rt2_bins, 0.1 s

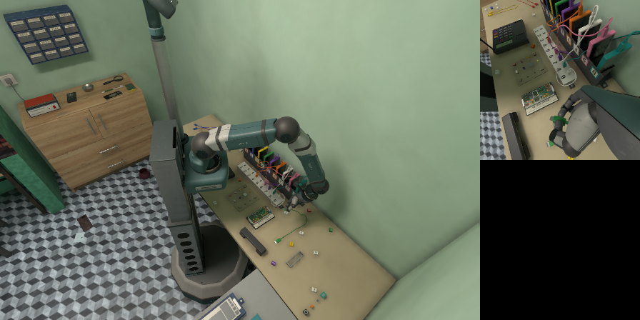R 423 -138 158, -69 -37 -62, 22 70 -67, 1, tips 18 36 106, 19 59 108, 6 45 63. Base. Camera 74 -774 1249, 12 68 -73, 99 -16 1

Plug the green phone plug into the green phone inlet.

0 134 131 139 118 117 110 255 128 128 128 128 128 128 128 128 128 128 128 128
